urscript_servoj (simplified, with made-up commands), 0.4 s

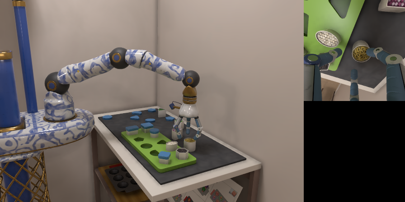R joints 35 62 -10 49 9 70 -37, 546 -395 88, -1 0 -100, 100 -9 -1, 61, tips 0 -39 146, 33 19 147, -33 19 147. Torso joints 581. Base. Camera -75 -1296 542, 43 86 -27, 90 -44 0
servoj([0.6082, 1.0827, -0.1770, 0.8515, 0.1574, 1.2298, -0.6541])
rq_move(145)
set_thumb([0.000, -0.039, 0.146])
set_index([0.033, 0.019, 0.147])
set_middle([-0.033, 0.019, 0.147])
set_torso([0.581])
set_base([0.000, 0.000, 0.0000])

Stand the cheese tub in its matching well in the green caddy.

servoj([0.5862, 1.1320, -0.1729, 0.7530, 0.1632, 1.2683, -0.6083])
set_thumb([0.000, -0.039, 0.147])
set_base([0.000, 0.000, 0.0001])
